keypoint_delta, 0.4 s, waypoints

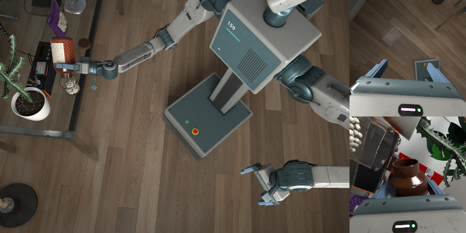R -388 1072 579, -100 -6 4, 3 -83 -56, 89. L 382 909 46, -25 96 -9, -50 -5 87, 110. Camera 1987, 10 94 31, 99 -11 0

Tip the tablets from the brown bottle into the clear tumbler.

R540458469517552445489547502 L500502497496496505492501502
